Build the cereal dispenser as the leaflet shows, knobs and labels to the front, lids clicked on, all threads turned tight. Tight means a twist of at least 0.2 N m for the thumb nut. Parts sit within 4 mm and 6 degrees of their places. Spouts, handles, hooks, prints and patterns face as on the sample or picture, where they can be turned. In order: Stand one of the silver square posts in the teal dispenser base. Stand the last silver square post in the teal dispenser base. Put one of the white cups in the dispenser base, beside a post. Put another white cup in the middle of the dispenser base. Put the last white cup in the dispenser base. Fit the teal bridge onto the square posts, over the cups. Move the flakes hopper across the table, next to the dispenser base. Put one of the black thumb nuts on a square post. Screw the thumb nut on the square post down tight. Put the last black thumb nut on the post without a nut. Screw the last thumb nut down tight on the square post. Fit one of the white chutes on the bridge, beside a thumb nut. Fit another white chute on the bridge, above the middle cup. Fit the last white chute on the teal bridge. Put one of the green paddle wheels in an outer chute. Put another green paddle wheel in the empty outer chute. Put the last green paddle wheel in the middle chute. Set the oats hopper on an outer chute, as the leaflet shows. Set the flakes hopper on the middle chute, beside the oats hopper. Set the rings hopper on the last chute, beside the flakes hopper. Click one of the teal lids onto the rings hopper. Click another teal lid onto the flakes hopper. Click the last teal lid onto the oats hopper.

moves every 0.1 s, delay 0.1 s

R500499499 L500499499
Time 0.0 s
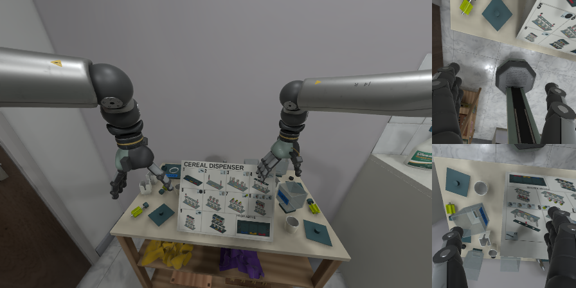C527 R560585362500600500400500495126t500425645i523574647m500574647r477574647e593503294 L447577335500600500600500504126t500576645i523426647m500426647r477426647e401494274 E497527

E500510
E500534
E500562
E500578
E500573
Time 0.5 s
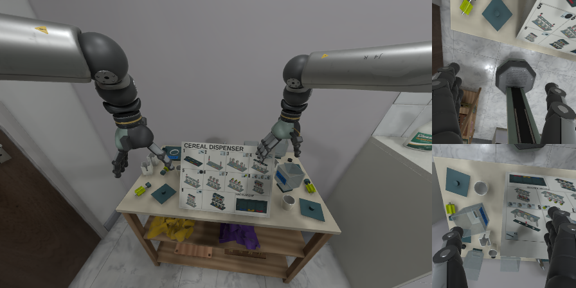C536 R561582363500600500400500495126t500425645i523574647m500574647r477574647e593500295 L447573337500600500600500504126t500576645i523426647m500426647r477426647e401491276 E497536

E500548
hold
hold
hold
hold
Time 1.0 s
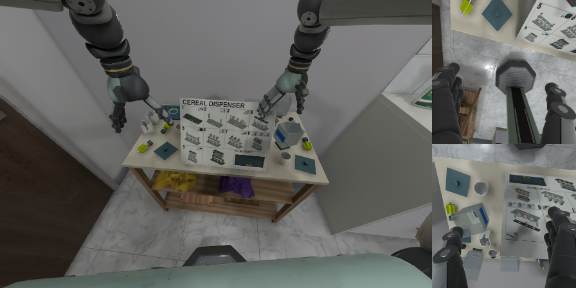C548 R561578365500600500400500495126t500425645i523574647m500574647r477574647e594496297 L447569339500600500600500504126t500576645i523426647m500426647r477426647e401487278 E497548

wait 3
R500495498e498496502 L500495499e501496502
R500487498e498489502 L500488499e501489502
R500480499e498482502 L500480498e501482502
R500475499e497479502 L500474498e502478501
R499473499e496478501 L500473498e503477500
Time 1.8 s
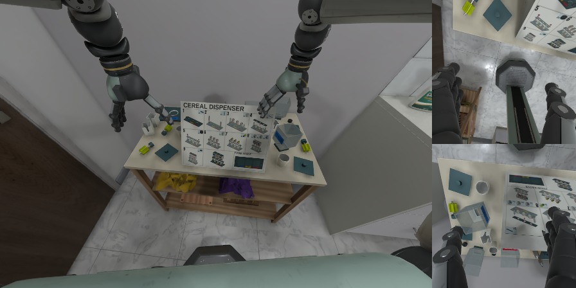C548 R561577365500600500400500495126t500425645i523574647m500574647r477574647e594497297 L447569339500600500600500504126t500576645i523426647m500426647r477426647e401488278 E497548

R499476499e497480502 L500477499e502479501
R500478499e498480502 L499478499e502480502
R500480499e498480502 L499479500e501480502
R500480499e498480502 L500480499e501480502
R500478498e498480502 L500479499e501480502
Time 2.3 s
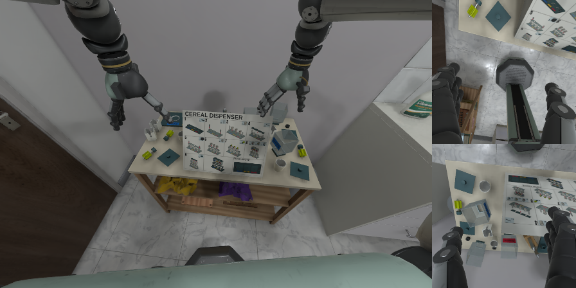C548 R561576365500600500400500495126t500425645i523574647m500574647r477574647e593497297 L447568339500600500600500504126t500576645i523426647m500426647r477426647e401487278 E497548

R500478498e498481502 L500479498e501480502
R500481498e499482503 L500481498e501481503
R500486499e500483504 L500485499e500482504
R500493499e499490503 L500493499e500490504
hold
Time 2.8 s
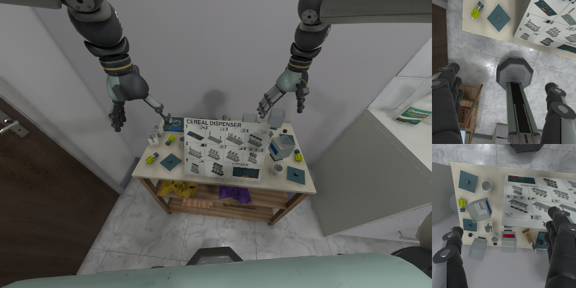C548 R561578365500600500400500495126t500425645i523574647m500574647r477574647e594497297 L447569339500600500600500504126t500576645i523426647m500426647r477426647e401487278 E497548

hold
L500498499
hold
hold
B504502494
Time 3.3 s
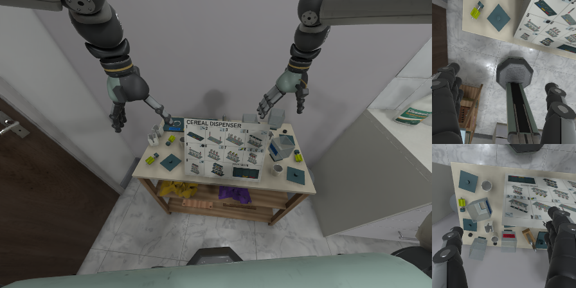C548 R561578365500600500400500495126t500425645i523574647m500574647r477574647e594496297 L447570339500600500600500504126t500576645i523426647m500426647r477426647e401487278 E497548

B513507480
B524513463
B533518449
B540521439
B544523434
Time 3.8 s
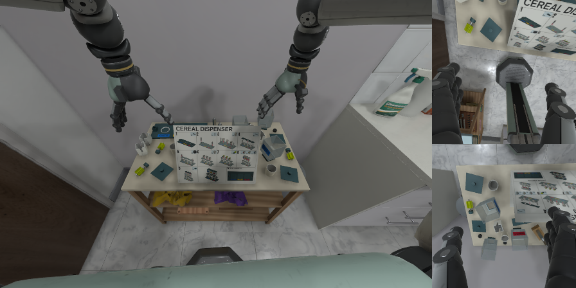C548 R561578366500600500400500495126t500425645i523574647m500574647r477574647e592497299 L447570340500600500600500504126t500576645i523426647m500426647r477426647e401487275 E497548

B546523431
B544522432
B539519439
B532516450
B524512464
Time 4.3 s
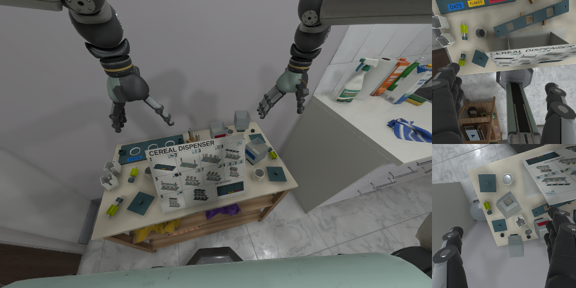C548 R561578365500600500400500495126t500425645i523574647m500574647r477574647e594496296 L447570339500600499600500504126t500576645i523426647m500426647r477426647e401486274 E497548

B514508479
hold
hold
hold
hold
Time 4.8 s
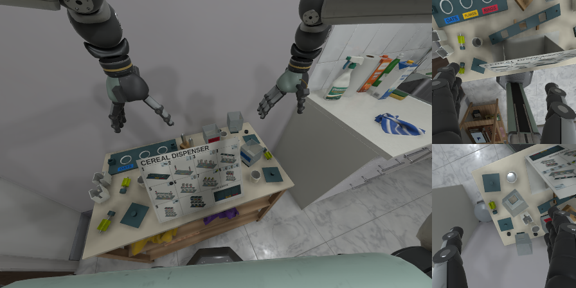C548 R561578365500600500400500495126t500425645i523574647m500574647r477574647e594496297 L447569339500600500600500504126t500576645i523426647m500426647r477426647e401486278 E497548

hold
hold
hold
hold
hold
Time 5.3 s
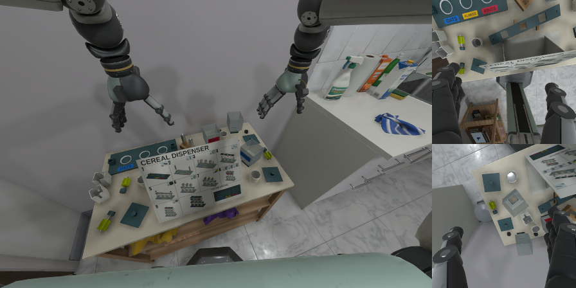C548 R561578365500600500400500495126t500425645i523574647m500574647r477574647e594496297 L447570339500600499600500504126t500576645i523426647m500426647r477426647e401487278 E497548

hold
Li500499500r500499500
Li500492496r500492496
Li500484492r500484492
Li500481489r500481489
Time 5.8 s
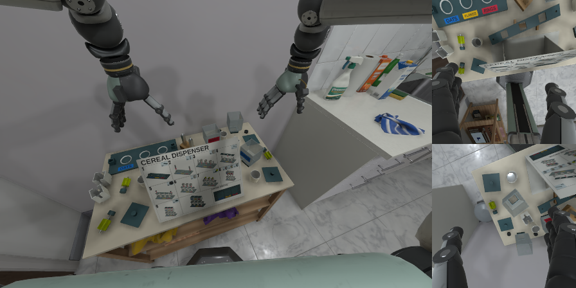C548 R561578365500600500400500495126t500425645i523574647m500574647r477574647e594496297 L447570339500600499600500504126t500576645i523422645m500426647r477422645e401487278 E497548

Li500485491r500485491
Li500487491r500487491
Li500490493r500490493
Li500493494r500493494
hold
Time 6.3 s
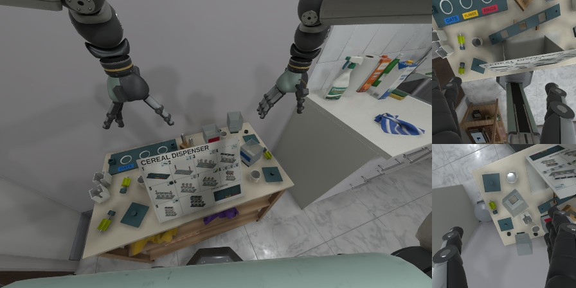C548 R561578365500600500400500495126t500425645i523574647m500574647r477574647e594496297 L447569339500600500600500504126t500576645i523399631m500426647r477399631e401487278 E497548

L501502501500499500500t500497500m500503500
L502507505501497501500t500493500m500507500
L504515513501494502500t500491500m500509500
L507525523502490502500t500489500i500497497m500510500r500497497
L509534531503486503500t500490500m500510500
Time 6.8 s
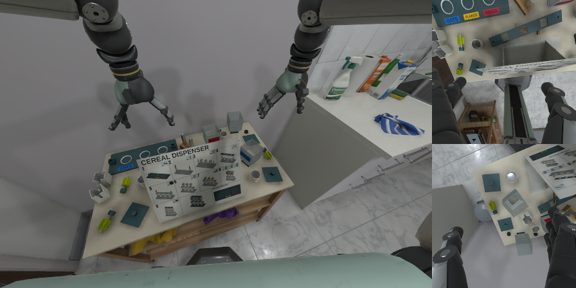C548 R561578365500600500400500495126t500425645i523574647m500574647r477574647e594496297 L449574344498600500599502510116t500568645i523401632m500434647r477401632e403488282 E497548

L511537534504484503500t500492500m500511500
L511538535504484503500t500494500m500511500
L511538535505484503500t500494500m500511500
L510538534505484503500t500494499m500511500
L510538534505484503500t500493499m500511500
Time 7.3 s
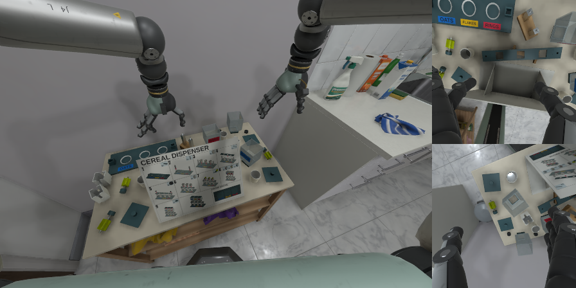C548 R561578365500600500400500495126t500425645i523574647m500574647r477574647e594496297 L455595362492600505592505539089t500557646i523401632m500450647r477401632e414499299 E497548

L511538536505484503500t500492499m500511500
L511538536506484503500t500492500m500512500e531540529
L510538535506485503500t500491500m500512500
L509539534506485502500t500491500m500512500
L510537532507485502500t500491500m500505500
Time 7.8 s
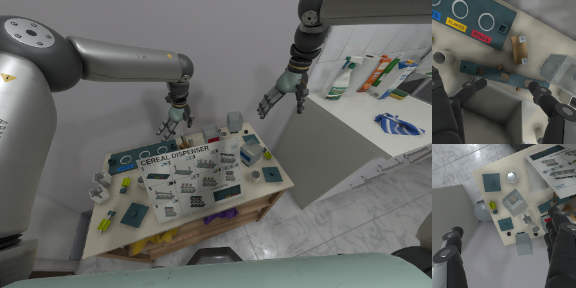C548 R561578365500600500400500495126t500425645i523574647m500574647r477574647e594496297 L461617382484598509576506565062t500547645i523401632m500467647r477401632e431518314 E497548

L509538529507485502500t500491500m500505500e537550514
L506534522506487502500t500490500m500504500e531547509
L503526511504491501500t500489500
L500514504503495500500t500488500
L499506500502498500500t500493498i500497498m500512496r500497498
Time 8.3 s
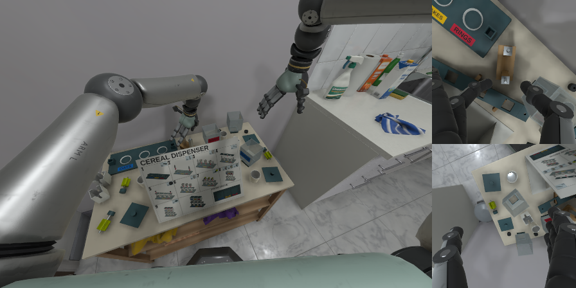C548 R561578365500600500400500495126t500425645i523574647m500574647r477574647e593496296 L465635393479597514559501581041t500534645i523401632m500475647r477401632e447539320 E497548

Lt500499500i500496497m500501500r500496497
Lt500498500m500498500
Lt500498501
Lt500497500
Li500498498r500498498
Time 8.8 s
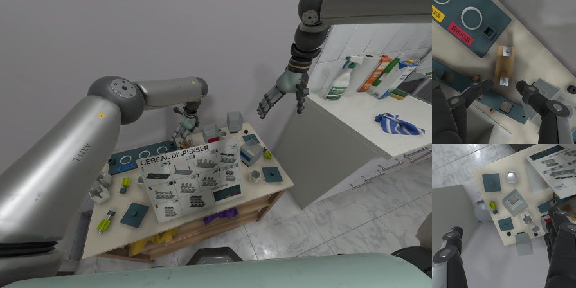C548 R561578365500600500400500495126t500425645i523574647m500574647r477574647e593496296 L465636394479597514558500581034t500528645i523399631m500475646r477399631e448541320 E497548

L497498497
hold
L498498497
hold
hold
L502504497
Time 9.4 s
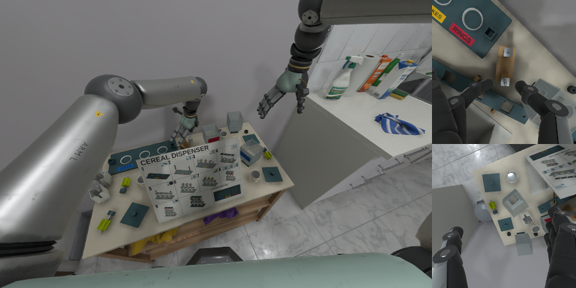C548 R561578365500600500400500495126t500425645i523574647m500574647r477574647e594496297 L465636394479597515558500581034t500527645i523399631m500475646r477399631e447540320 E497548

L504509496
L504514496
L502518497t500499500i500498498m500501500r500498498
L501522498t500495500m500504500
L500522499e508525501
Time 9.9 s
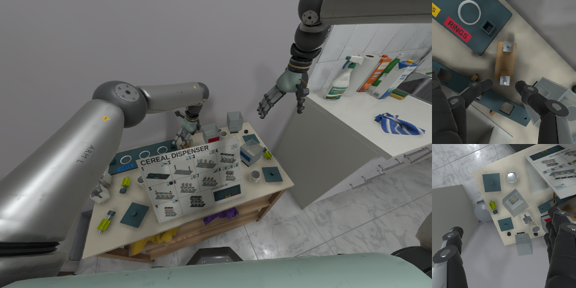C548 R561578365500600500400500495126t500425645i523574647m500574647r477574647e593496297 L467642393479597514558501581034t500527645i523399631m500475646r477399631e449544320 E497548

L500518498500500499500t500495500m500504500e505523501
L499513497t500495500m500504500e503519500
L498506498t500495500m500504500e504511499
Lt500495500m500504500
Lt500495500m500504500
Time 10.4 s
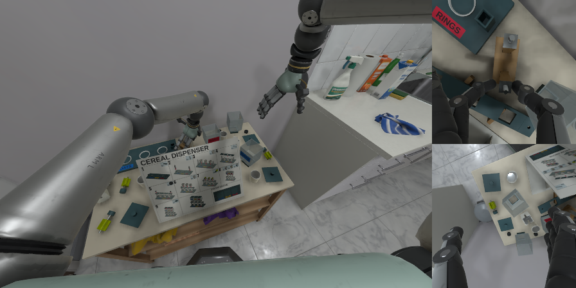C548 R561578365500600500400500495126t500425645i523574647m500574647r477574647e594496296 L467651393480597514558500582021t500520645i523400631m500481646r477400631e450553320 E497548

Lt500495500m500504500
Lt500495500m500504500
Lt500498499i500498498m500504499r500498498
L499498497t500494497i500501500m500512495r500501500
L499493497t500489495i500504503m500519492r500504503
L499485498t500488495i500506505m500519492r500506505
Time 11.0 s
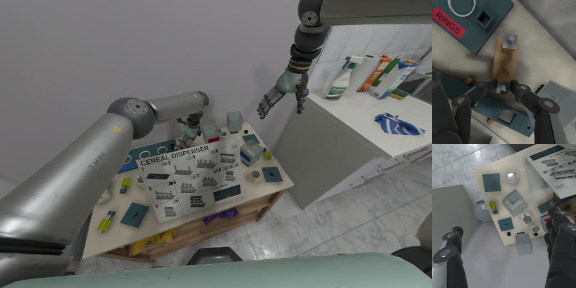C548 R561578365500600500400500495126t500425645i523574647m500574647r477574647e594496297 L467651393480597514558500581014t500516645i523401632m500484647r477401632e450552321 E497548

L499475498t500488495i500505504r500505504
L495469498500501500500i500503502r500503502
L479476496499509500500i500503502r500503502
L463487496499519499500
L452496500499525498500t500488495i500503502r500503502
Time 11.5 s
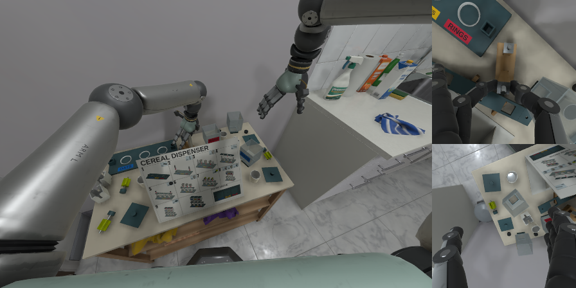C548 R561578365500600500400500495126t500425645i523574647m500574647r477574647e593496297 L463639393480597515563501578012t500515644i523410639m500485646r477409639e442543321 E497548

L449498506500527499500e449497493
L454498511501526500500
L460499514501523500500e474506495
L473500511501516500500e485508497
L484504505501510500500e492509499
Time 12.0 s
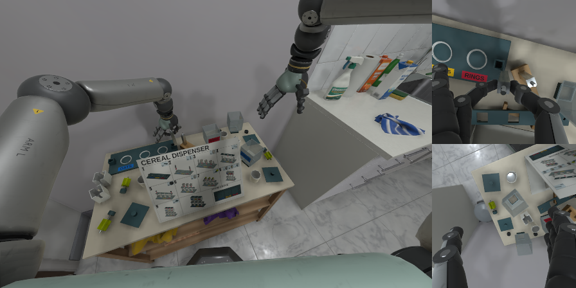C548 R561578365500600500400500495126t500425645i523574647m500574647r477574647e594496297 L440638398491597523591499541012t500515644i523412641m500485646r477412641e419539318 E497548

L493502501
hold
L500499498500500500500
hold
hold
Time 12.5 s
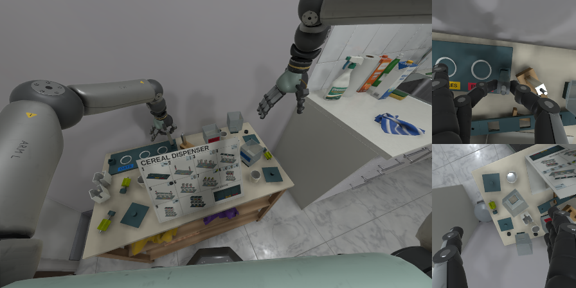C548 R561578365500600500400500495126t500425645i523574647m500574647r477574647e594496297 L435640400493597524594499533012t500515644i523412641m500485646r477412641e415541317 E497548

L502502500498500502500
L503506500497500503500
L503509499498500502500e515516505
L501511498499500501500e507516503
L499512498e506516503
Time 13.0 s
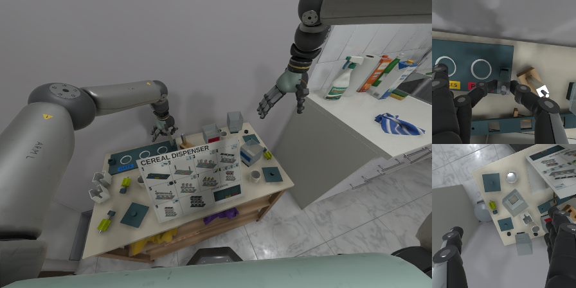C548 R561578365500600500400500495126t500425645i523574647m500574647r477574647e593496296 L436642400490597521594502533012t500515644i523412641m500485646r477412641e420544318 E497548

L499511499e507512503
L500510498
L501508498
L500503499
L499501498
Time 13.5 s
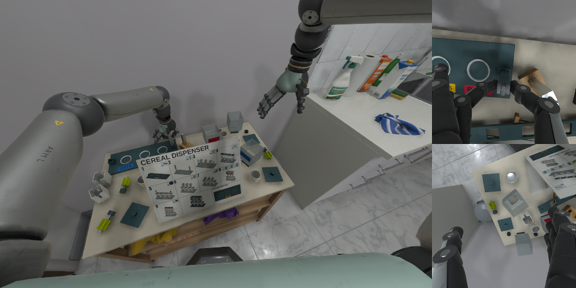C548 R561578365500600500400500495126t500425645i523574647m500574647r477574647e594496296 L436648400490597521594503533012t500515644i523412641m500485646r477412641e421549319 E497548

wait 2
Lt500491497i500501500m500514495r500501500
Lt500497499i500501500m500505498
Lt500501500i500499500m500499500r500499500
hold
Lt500501500
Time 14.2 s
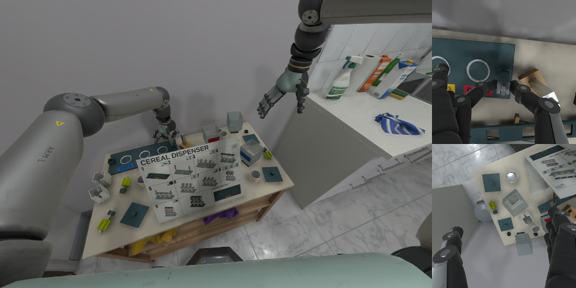C548 R561578365500600500400500495126t500425645i523574647m500574647r477574647e594496297 L436649400490597521594503533015t500516645i523412641m500484646r477412641e421549319 E497548

Lt500501500m500499500
Lt500503500m500497500
Lt500507500i500496497m500494500r500496497
Li500492494m500495500r500492494
Lt500504500i500489491m500497500r500489491
L500497499i500491493r500491493
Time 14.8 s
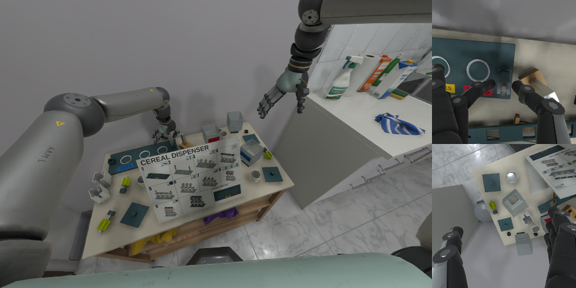C548 R561578365500600500400500495126t500425645i523574647m500574647r477574647e594496296 L436649400490597521594503533026t500522645i523407637m500478646r477407637e421549319 E497548

L500492499i500493494r500493494
L500485498i500495496r500495496
L500474498
L501468498501497499500t500502500m500498500
L505476499502485495500t500503500m500497500
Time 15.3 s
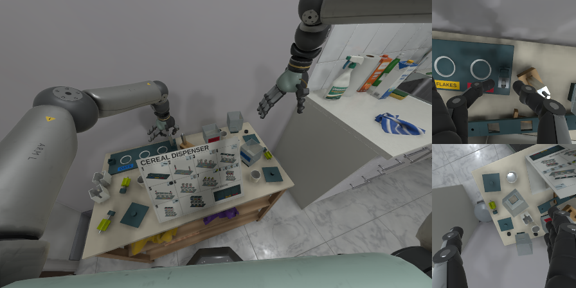C548 R561578365500600500400500495126t500425645i523574647m500574647r477574647e594496296 L436641400490597521594503533027t500523645i523398629m500478646r477397629e420545319 E497548

L509487500502473490500t500503500
L512493501502468488500
L512494501502467488500
L512495500502467489500
L512494500501467489500
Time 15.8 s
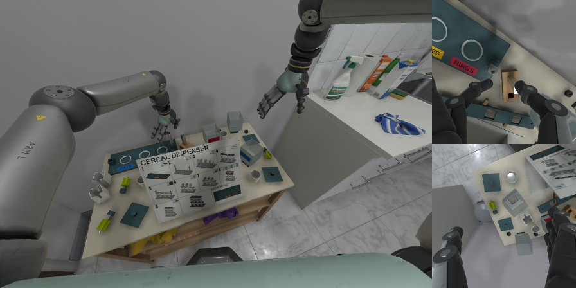C548 R561578365500600500400500495126t500425645i523574647m500574647r477574647e594496296 L442635401497598521564486576033t500526645i523397629m500475647r477397629e419544318 E497548

L512495500501468489500
L512496501500468489500
L511496500500467488500
L511497500499468488500
L509498500498468488500
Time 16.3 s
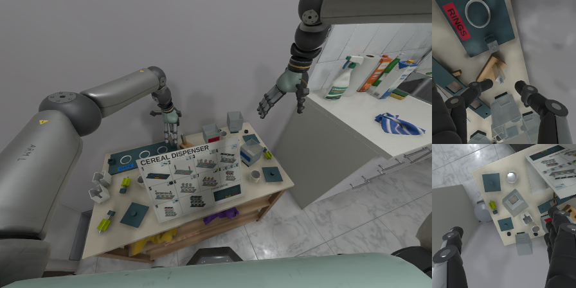C548 R561578365500600500400500495126t500425645i523574647m500574647r477574647e594496296 L449633402505598521505479598033t500526645i523397629m500475647r477397629e420548319 E497548

L509500500498467488500
L507502499498467489500
L506503499497467489500
L505505499496468489500
L504506499496470489500
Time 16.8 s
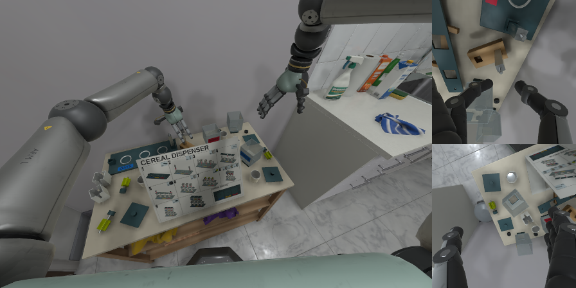C548 R561578365500600500400500495126t500425645i523574647m500574647r477574647e594496296 L453634403513597520444490582033t500526645i523397629m500475647r477397629e420553319 E497548

L502506498497477491500
L500504498498485495500
L499502498499492497500
L500499498
hold
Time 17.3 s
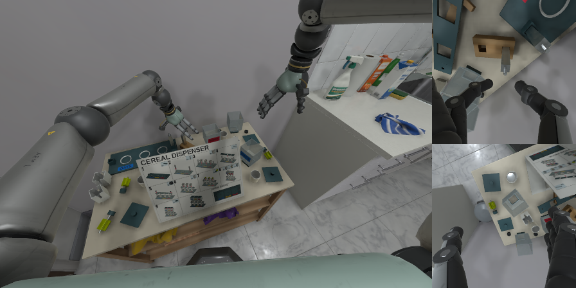C548 R561578365500600500400500495126t500425645i523574647m500574647r477574647e594496296 L454636403517596520420502560033t500526645i523397629m500475647r477397629e420557319 E497548

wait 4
L501499497
hold
hold
hold
L500507498
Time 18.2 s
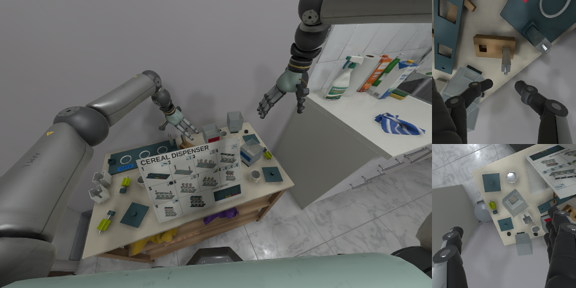C548 R561578365500600500400500495126t500425645i523574647m500574647r477574647e594496296 L454636403517596520420502561033t500526645i523397629m500475647r477397629e420557319 E497548

L500515498t500498500m500502500
L500523498500500501500t500495500m500505500
L499525498
L500523498t500495500m500505500
L500517498500500500500t500495500m500505500
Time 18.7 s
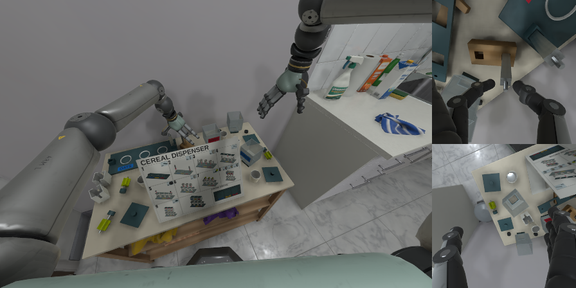C548 R561578365500600500400500495126t500425645i523574647m500574647r477574647e594496296 L454647403516597520420501561025t500522645i523397629m500479647r477397629e422562319 E497548

L500509497t500495500m500505500
Lt500495500m500505500
Lt500495500m500505500
Lt500498500m500505500
Lt500496498i500501501m500507497r500501501
Lt500492497i500504504m500514494r500504503
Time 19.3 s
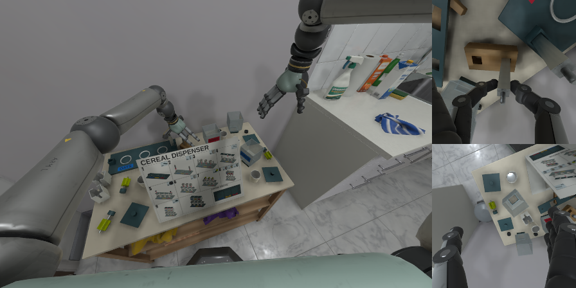C548 R561578365500600500400500495126t500425645i523574647m500574647r477574647e594496296 L454651403516597520420501561015t500517645i523397629m500484647r477397629e423564319 E497548

L499498498t500487495i500506505m500519491r500506505
L500491498i500507505m500518492r500506505
L500483498t500487495i500506505m500519492r500506505
L499473497i500507505r500506505
L496468494499499500500i500507504r500507505
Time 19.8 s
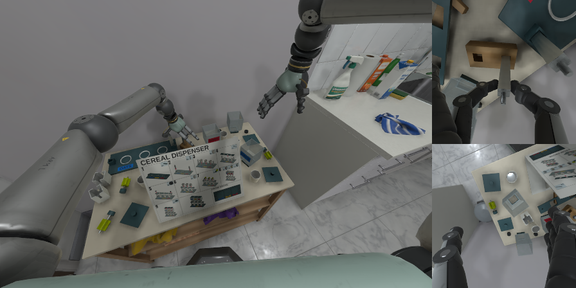C548 R561578365500600500400500495126t500425645i523574647m500574647r477574647e594496296 L454647403516597520421501561012t500516645i523405635m500486646r477404635e423563318 E497548

L482474485499494500500i500507504r500506504
L467486474499489500500i500507504
L457494469499486500500i500507504r500504502
L455496470499486500500i500507504r500504502e456498480
L453498474498486500500i500506503r500504502e462491478
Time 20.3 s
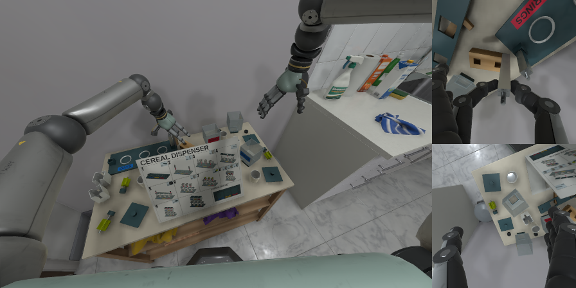C548 R561578365500600500400500495126t500425645i523574647m500574647r477574647e594496296 L442637394513597521413501549012t500516645i523415642m500486646r477412640e403560312 E497548

L452498479499486500500i500505502r500505502
L451499482499486500500
L450498484499486500500r500505502
L449499486499486501500r500504502
L449500486500486501500
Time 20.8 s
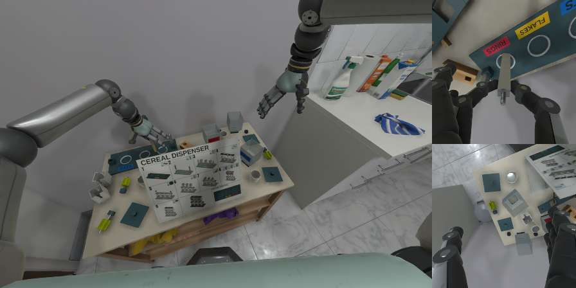C548 R561578365500600500400500495126t500425645i523574647m500574647r477574647e594496297 L415636384507597522403502524012t500516645i523422645m500486646r477419644e384558300 E497548

L449499487500486500500
L449499488500486500500
L448499488501486501500
L449499487501486501500
L450499488501486501500
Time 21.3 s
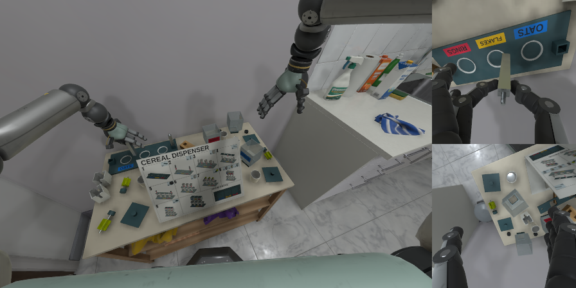C548 R561578365500600500400500495126t500425645i523574647m500574647r477574647e594496297 L386637379500597523400501497012t500516645i523422645m500486646r477422645e374558290 E497548

L450499489501486501500
L452499489502486500500
L456500489502487500500
L468503491501491501500
L482504495501495501500
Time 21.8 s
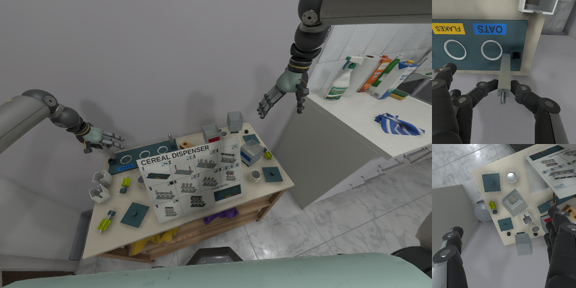C548 R561578365500600500400500495126t500425645i523574647m500574647r477574647e594496297 L359637373494597524404501472012t500516645i523422645m500486646r477422645e369558283 E497548

L494502498501497501500
hold
L501499499500500500500
L501499498
hold
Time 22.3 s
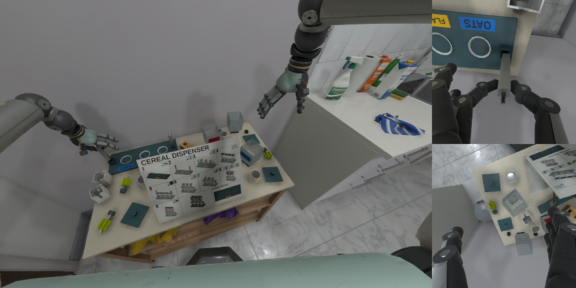C548 R561578365500600500400500495126t500425645i523574647m500574647r477574647e594496297 L354639373492597524406501467012t500516645i523422645m500486646r477422645e368559282 E497548

hold
L501501500500500499500
L500505501500501497500
L501509500
L501511499
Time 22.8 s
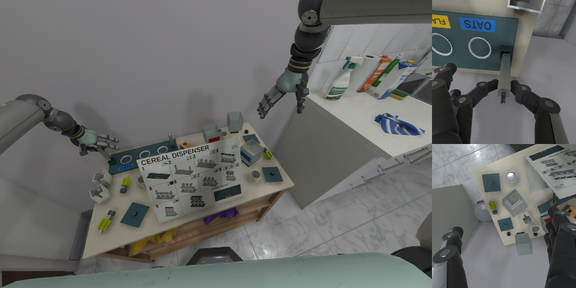C548 R561578365500600500400500495126t500425645i523574647m500574647r477574647e594496297 L354641373494597524406503467012t500516645i523422645m500486646r477422645e369560283 E497548

L501511499500500500500
L501511498
L502510498
L501508499e504502505
L501504499e503499505
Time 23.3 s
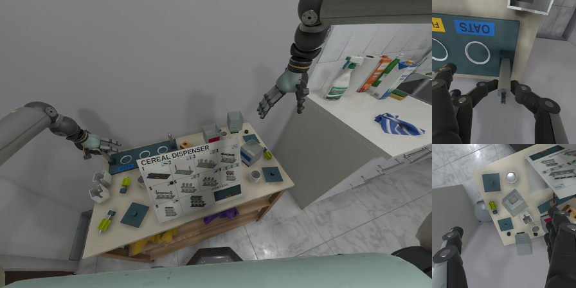C548 R561578365500600500400500495126t500425645i523574647m500574647r477574647e594496297 L354648373495597524405503468012t500516645i523422645m500486646r477422645e370562284 E497548

hold
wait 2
Lt500490496m500514494
Lt500497499m500505499
Lt500501500m500499500
hold
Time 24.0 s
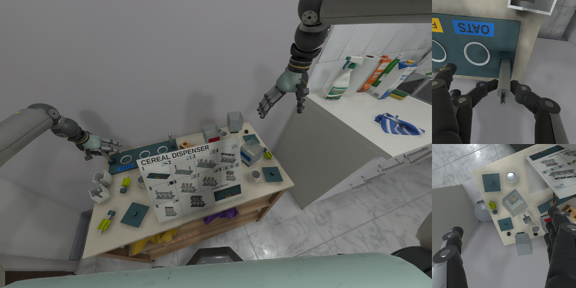C548 R561578365500600500400500495126t500425645i523574647m500574647r477574647e594496297 L354649373495597524405503468015t500517645i523422645m500484647r477422645e370562284 E497548

Lt500501500
Lt500501500m500499500
Lt500503500m500497500
Lt500507500i500492496m500493500r500492496
Li500486492m500494500r500485491
Lt500504500i500486492m500496500r500481488
Lt500501500i500487492m500499500r500484490
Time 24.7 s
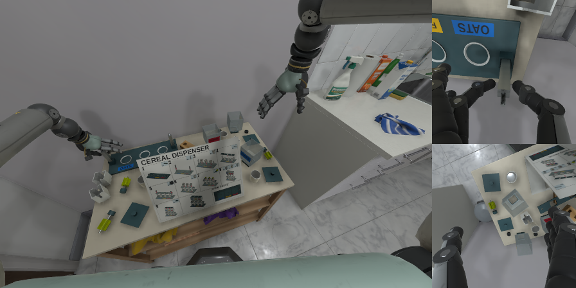C548 R561578365500600500400500495126t500425645i523574647m500574647r477574647e594496297 L354649373495597524405503468027t500523645i523413640m500478647r477413640e370562284 E497548

Li500490493r500489492
L501497499i500492494r500494495
L501492499i500493495
L501485499r500498498
L502475498
